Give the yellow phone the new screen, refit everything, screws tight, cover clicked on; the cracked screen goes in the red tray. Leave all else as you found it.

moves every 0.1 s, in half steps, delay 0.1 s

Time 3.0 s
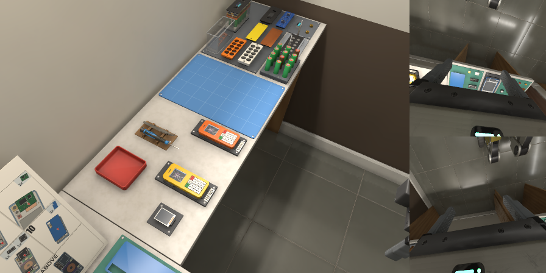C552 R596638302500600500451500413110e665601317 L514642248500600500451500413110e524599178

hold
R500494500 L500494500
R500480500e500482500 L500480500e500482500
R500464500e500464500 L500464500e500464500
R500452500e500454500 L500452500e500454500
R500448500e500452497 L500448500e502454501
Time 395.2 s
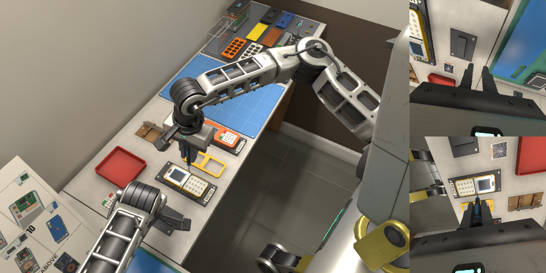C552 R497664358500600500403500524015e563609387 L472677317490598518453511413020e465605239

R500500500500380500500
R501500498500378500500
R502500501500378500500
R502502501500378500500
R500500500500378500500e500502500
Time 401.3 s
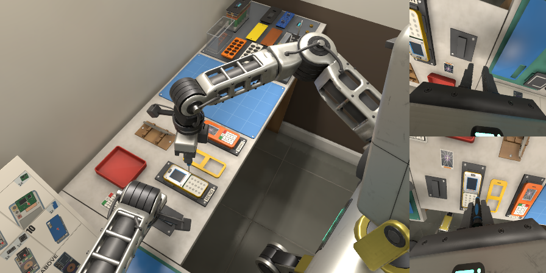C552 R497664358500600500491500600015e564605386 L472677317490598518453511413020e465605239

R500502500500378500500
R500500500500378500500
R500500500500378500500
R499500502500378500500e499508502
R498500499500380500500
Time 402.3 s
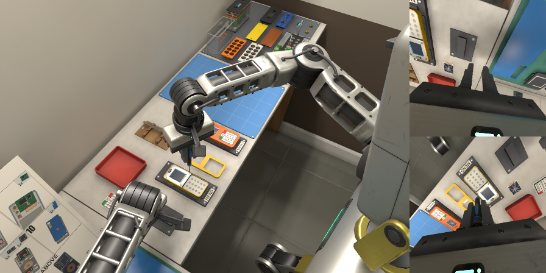C552 R497664358500600500427499431015e563612387 L472677317490598518453511413020e465605239

R500500500501378498500
R500500500501380498500e498502499
R500500500500388500500
R500500500500428500500
R500500500500472500500
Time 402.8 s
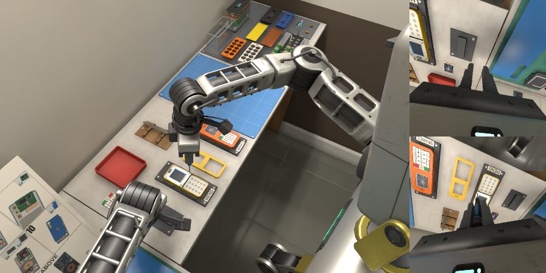C552 R497665358500600500516500401015e563614387 L472677317490598518453511413020e465605239

hold
R500500500
hold
R500502500
R498506499
R498512499
R500514500500508500500
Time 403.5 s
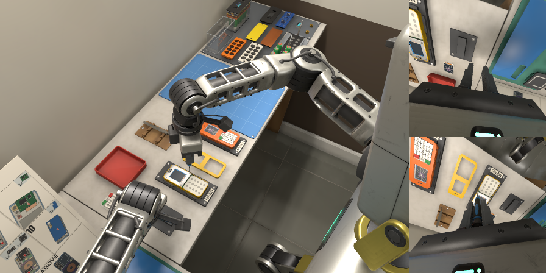C552 R497665358500600500518500402016e563614387 L472677317490598518453511413020e465605239

R500514500500548500500
R500514500500594500500
R499514502498616499500
R500514503498622499500
R502514501500622500500e504490501
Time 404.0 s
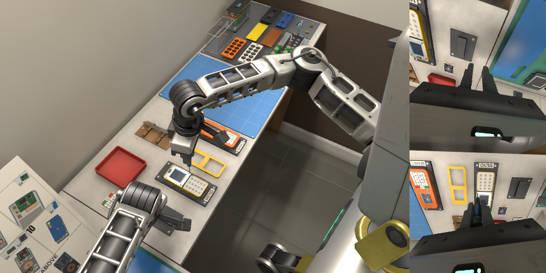C552 R497665358500600500453500412016e563614387 L472677317490598518453511413020e465605239

R502514501500622500500
R500514500500622500500
R500514500500622500500
R502514501500622500500
R502514501500622500500
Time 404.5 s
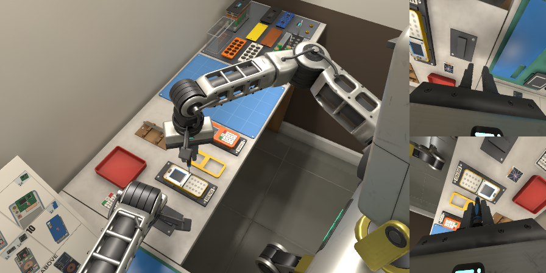C552 R497665358500600500400500503015e563610387 L472677317490598518453511413020e465605239

R500514503498624499500
R502514501498624499500
R502514501500622500500e500488497
R502514501501622498500e501484496
R500514500501622498500
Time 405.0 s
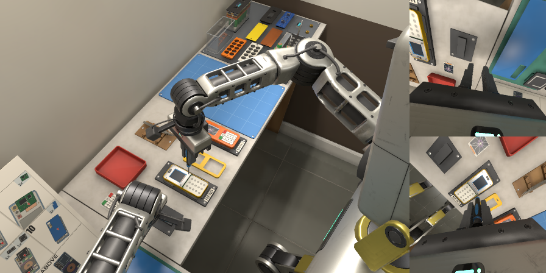C552 R497665358499600499459500591015e564607386 L472677317490598518453511413020e465605239

R500514500501622498500
R502514501501622498500
R502514501500622500500
R502514501500622500500
R502514501500622497500
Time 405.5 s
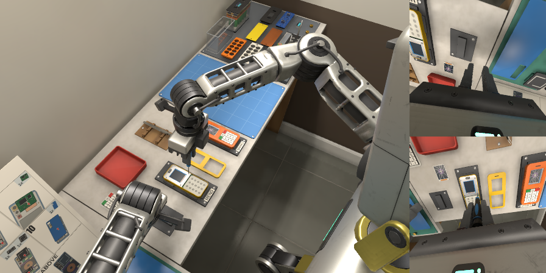C552 R497665358499600500563501577015e564604385 L472677317490598518453511413020e465605239

R500514500500622497500e496482489
R500514500500622497500
R500514500501622498500
R502514501500622500500
R502514501500622500500
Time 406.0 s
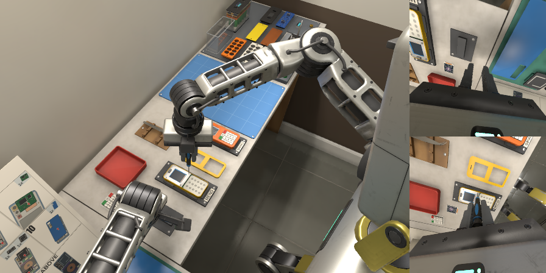C552 R497665358500600501597500477015e564598383 L472677317490598518453511413020e465605239

R500514500498614499500
R500514500500574497500
hold
hold
hold
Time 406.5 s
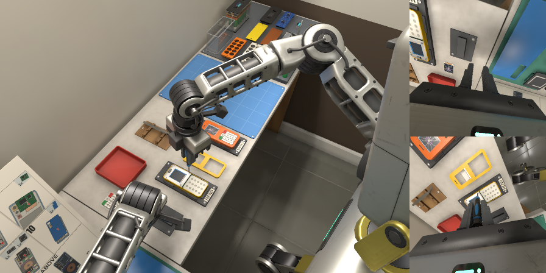C552 R497665358500600501563501423015e563596381 L472677317490598518453511413020e465605239

R503502500
R503494500498492499500
R503492500500452500500
R500494500500408500500
R500498500500384500500
R500500500500380500500
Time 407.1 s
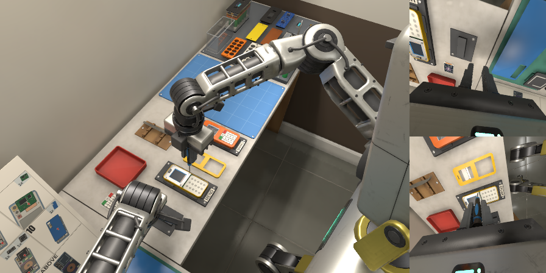C552 R497664358500600500595500469015e564599383 L472677317490598518453511413020e465605239

R500500500500380500500
R500502500500380500500
R500502500500380500500
R502500501500380500500e501512506
R500500500500378500500
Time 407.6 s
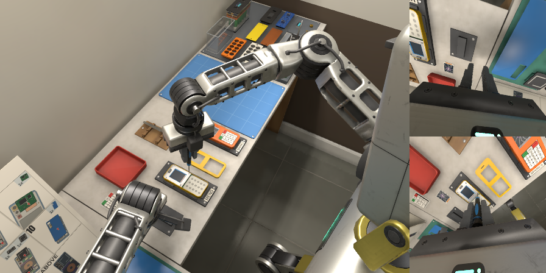C552 R497664358500600500578500563015e564603385 L472677317490598518453511413020e465605239

R500500500500378500500
R500500500500380500500
R500500500500380500500
R500500500500380500500
R499502502500380500500
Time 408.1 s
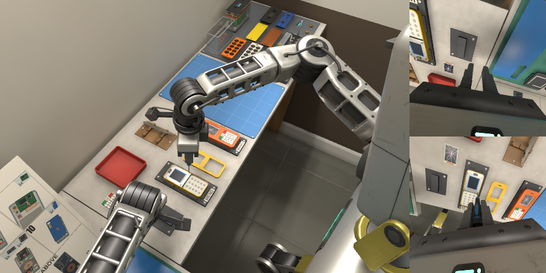C552 R497664358500600500478500598015e564608386 L472677317490598518453511413020e465605239

R499502502500380500500e500510503
R500500500500378500500
R500500500500378500500
R500500500500380500500
R500500500500380500500
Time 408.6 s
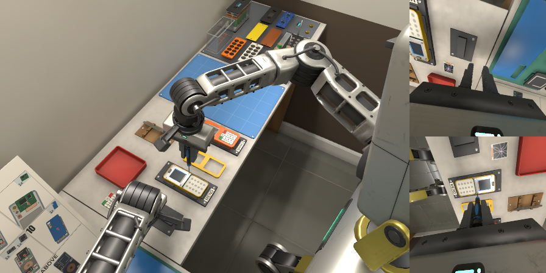C552 R497664358500600500403500524015e563611387 L472677317490598518453511413020e465605239

R500502500500380500500
R500500500500378500500
R500500500500378500500e500502500
R498500499501380498500
R498500499501380498500
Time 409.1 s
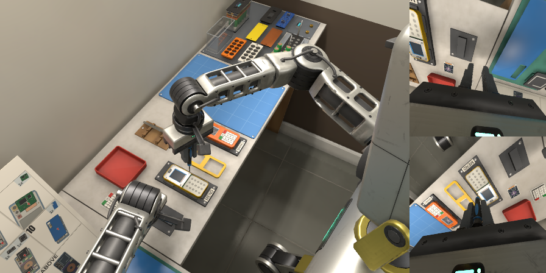C552 R497664358500600500435500424015e563613387 L472677317490598518453511413020e465605239

R501500498500380500500
R501500498500388500500
R500500500500428500500
R500500500500472500500
hold
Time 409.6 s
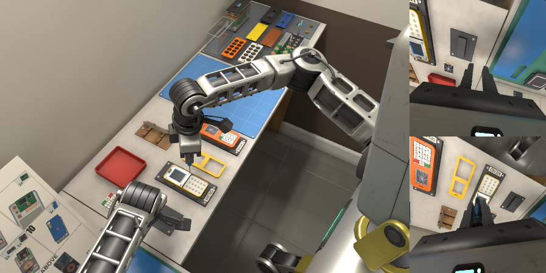C552 R497664358500600500517500401015e563615387 L472677317490598518453511413020e465605239

hold
R497504500
R497506500
R500510500
R500514500500508500500
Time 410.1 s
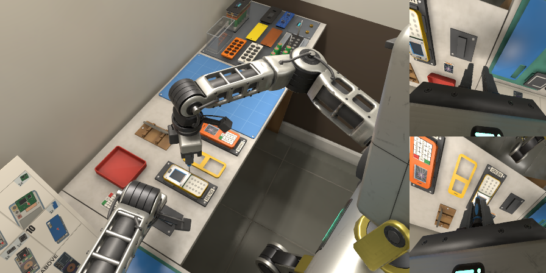C552 R497665358500600500517500401015e563615387 L472677317490598518453511413020e465605239

R500512500500548500500
R500514500498594499500
R500514500498616499500
R502514501498622499500
R502514501500622500500e500492500
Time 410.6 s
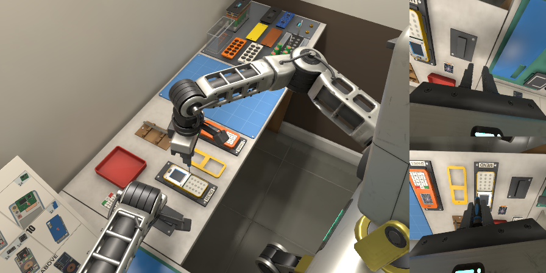C552 R497665358500600500452500412015e563614387 L472677317490598518453511413020e465605239

R500514500500622500500
R500514500500622500500
R500514500498622499500
R502514501499622502500
R502514501500622500500
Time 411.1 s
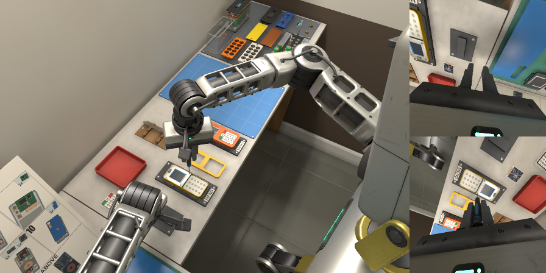C552 R497665358500600500400500503015e563612387 L472677317490598518453511413020e465605239

R500514500500622500500
R500514500500622500500e500490497
R500514500500622500500e504486498
R502514501500622500500
R502514501500624500500
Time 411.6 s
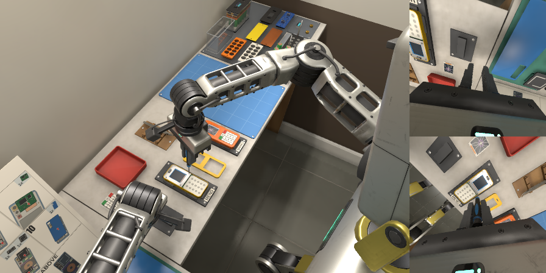C552 R497665358499600500468500595016e564608387 L472677317490598518453511413020e465605239

R502514501500624500500
R500512500500622500500
R500512500500622497500
R500512500500622497500
R500512500500622500500
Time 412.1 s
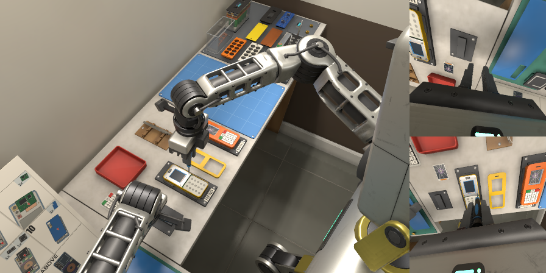C552 R497666358500600500563500578016e564606386 L472677317490598518453511413020e465605239

R502512501500622500500e499482494
R502512501500624500500
R500512500500624497500
R500512500500622497500
R500512500501622498500
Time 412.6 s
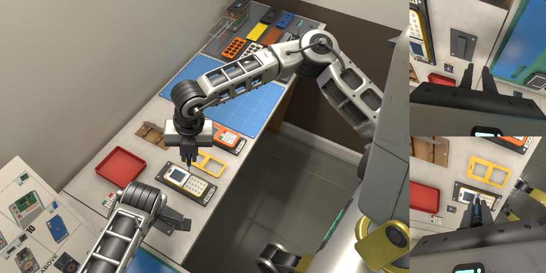C552 R497666358500600500598500478015e564601384 L472677317490598518453511413020e465605239

R500512500500614500500
R500512503500574500500
hold
hold
hold
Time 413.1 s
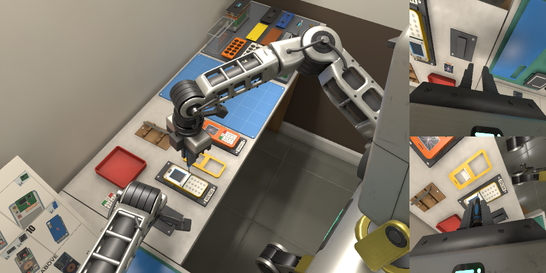C552 R497666358500600500565500424015e564599383 L472677317490598518453511413020e465605239

R500500500
R502492501501494498500
R500490500500452500500
R500494500500406500500
R500500500500384500500
R502500501500380500500
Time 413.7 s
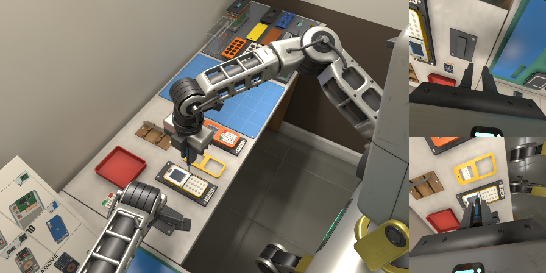C552 R497664358500600500592500460015e564601384 L472677317490598518453511413020e465605239

R502500501500380500500
R502500501500380500500
R500500500500380500500
R500500500500380500500e500510503
R500500500500380500500
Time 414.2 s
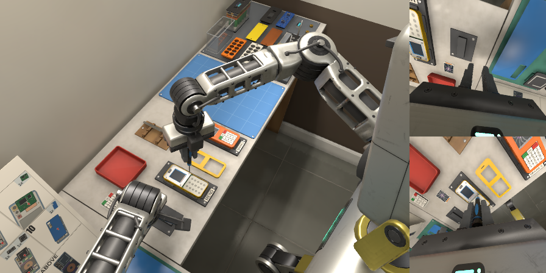C552 R497664358500600500577500564015e564605386 L472677317490598518453511413020e465605239

R500500500500378500500
R500502500500378500500
R499502502500380500500
R500500500500380500500
R500500503500380500500
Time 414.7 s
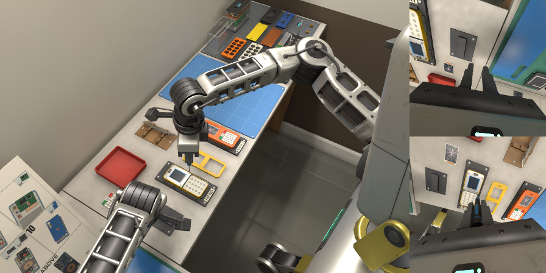C552 R497664358500600500477500597015e564609387 L472677317490598518453511413020e465605239

R500500500500380500500
R500500500500380500500
R500500500500378500500e497506500
R500502500500378500500
R498500499500380500500
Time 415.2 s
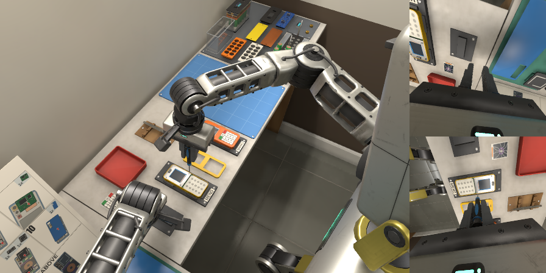C552 R497664359500600500403500523015e563612387 L472677317490598518453511413020e465605239

R498500499500380500500
R500500500500380500500
R500500500500378500500
R500500500500378500500
R500500500501380498500
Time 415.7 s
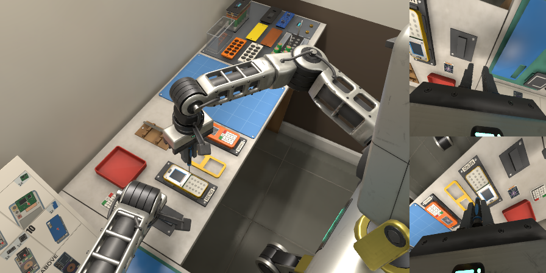C552 R497664358500600500436500423015e563614388 L472677317490598518453511413020e465605239

R501500498501380498500
R501502498500388500500
R500502500500428500500
R499500502500472500500
hold
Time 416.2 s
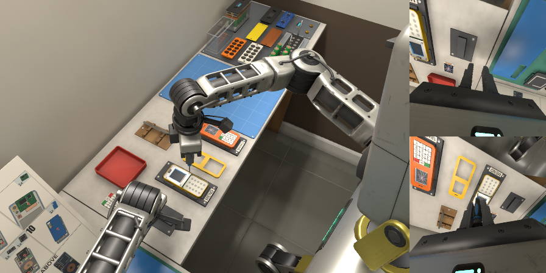C552 R497665358500600500518500402015e563616387 L472677317490598518453511413020e465605239

hold
R500502497
R500506497
R500510500e500498500
R500512500500508500500
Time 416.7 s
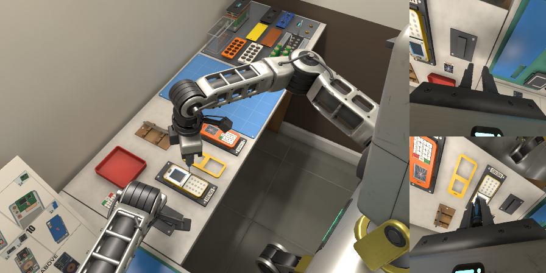C552 R497665358500600500518500402015e562616387 L472677317490598518453511413020e465605239

R500512500500550500500
R499512502500594500500
R499512502498616499500
R499512502500620500500
R500512500500622500500
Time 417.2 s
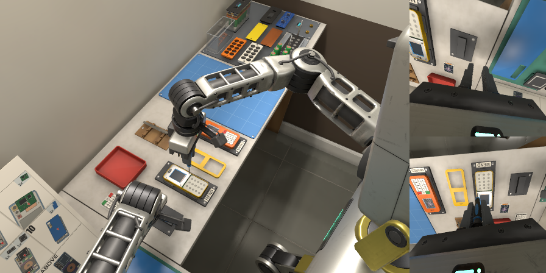C552 R497665358500600500444500417016e562615387 L472677317490598518453511413020e465605239

R500512500500622500500
R500512500499622502500e506490502
R500512500499622502500
R500512500499622502500
R500512500498622499500
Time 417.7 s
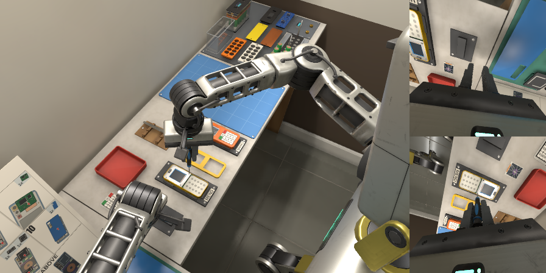C552 R497665358500600500401500513015e563612387 L472677317490598518453511413020e465605239

R500512500498622499500
R500512500500622500500
R500512500500622500500
R499512502500622500500
R499512502500622500500
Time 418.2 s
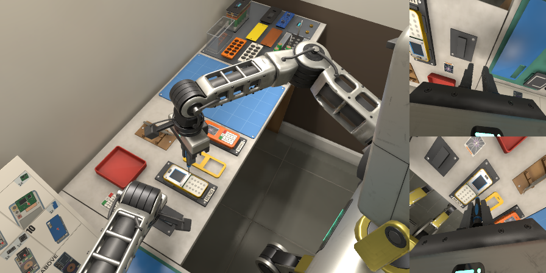C552 R497665358500600500467500594016e563610387 L472677317490598518453511413020e465605239

R502512501500622500500
R502512501500622500500e501488498
R502512501501622498500e501484496
R502512501501622498500
R502512501501622498500
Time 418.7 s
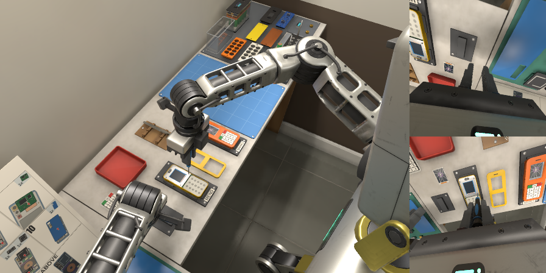C552 R497665358499600500570500572015e564606386 L472677317490598518453511413020e465605239

R502512501501622498500
R500512503500622497500
R500512503498622499500
R502512501500622500500
R500512500501622498500
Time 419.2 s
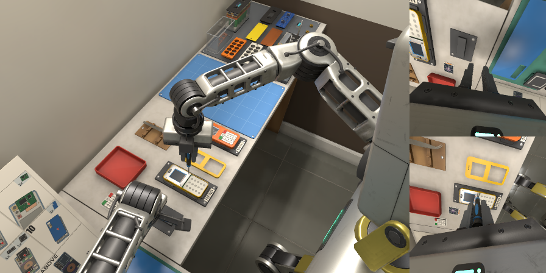C552 R497665358499600500595501470015e564603385 L472677317490598518453511413020e465605239

R500512500501614498500
R502512501501574498500
hold
R500512503498506499500
hold
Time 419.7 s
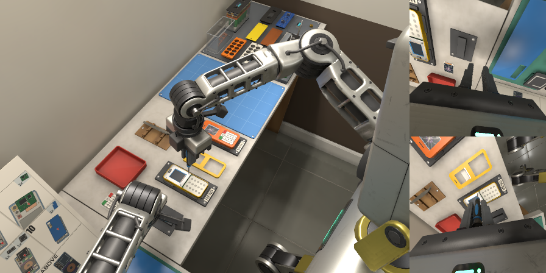C552 R497665358500600500566500425015e564601384 L472677317490598518453511413020e465605239

hold
R502498501
R502488501e499486494
R500486500
R498492499500492500500
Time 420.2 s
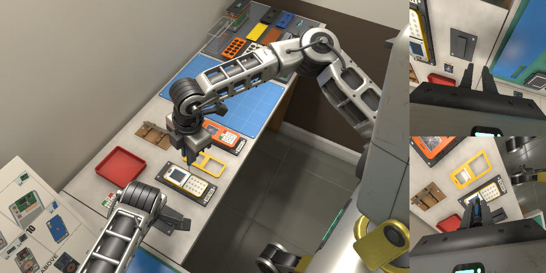C552 R497664358500600500566500425015e564599383 L472677317490598518453511413020e465605239

R496498502500452500500
R495500503500410500500
R493500505502388501500
R493502505502384501500
R493502505500384500500
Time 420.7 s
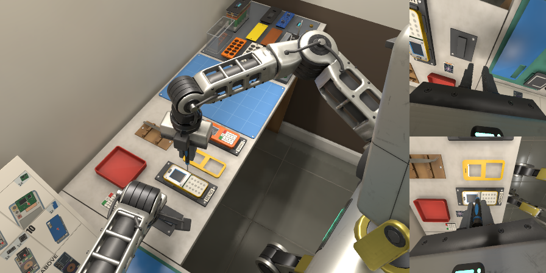C552 R496663359500600500600500491015e563603384 L472677317490598518453511413020e465605239

R493502505500384500500
R492500504500384500500
R493500505500384500500
R493500505500382500500
R493502505500382500500
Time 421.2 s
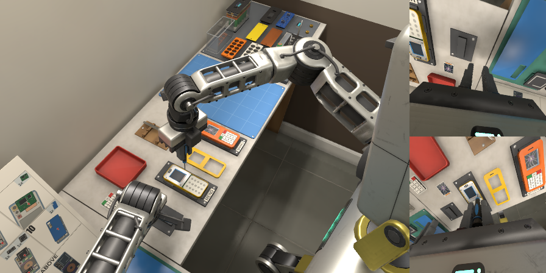C552 R494664360500600500556500583015e562608385 L472677317490598518453511413020e465605239

R492500504500384500500
R492500504502384501500
R492500504500382500500
R492500504500382500500
R492500504500384500500
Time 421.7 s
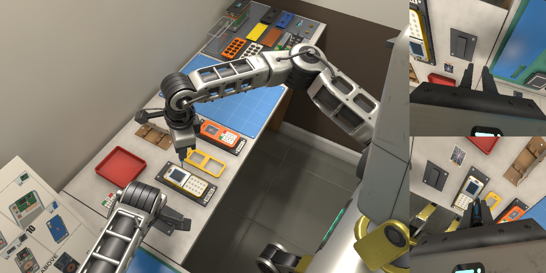C552 R492664361500600500453500588015e560611384 L472677317490598518453511413020e465605239

R493502505500384500500
R493502505500382500500e495502496
R493500505500382500500
R492500504500384500500
R492500504500384500500
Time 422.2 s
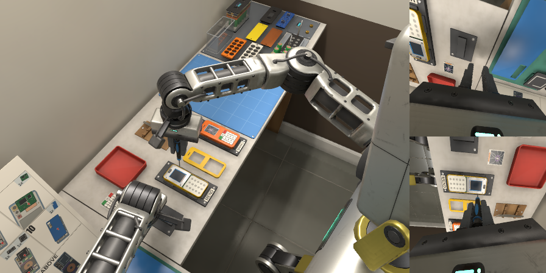C552 R490664362500600500400500501015e559613383 L472677317490598518453511413020e465605239

R492502504500382500500
R495500503500382500500
R493500505500384500500
R493500505500384500500
R492500504500382500500
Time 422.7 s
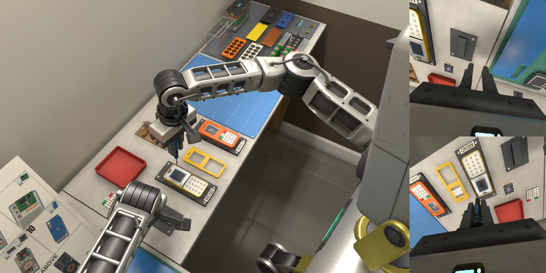C552 R488664364500600500451500413015e557615382 L472677317490598518453511413020e465605239

R492500504500390500500
R496502502500430500500
hold
hold
R500498500500500500500
